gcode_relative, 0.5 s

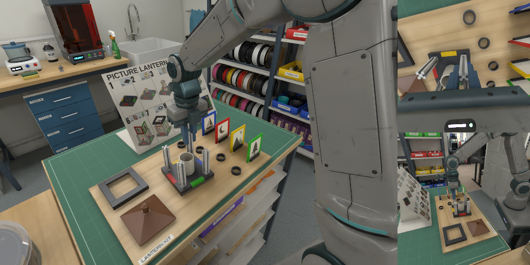R 531 51 112, 1 -1 -100, 18 -98 1, 15. Camera 49 236 492, 75 -34 -57, -43 -90 -2

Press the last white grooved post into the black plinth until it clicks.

G91 G1 X0.0 Y0.1 Z-11.8 A0.0 B0.0 C0.0 S0.5
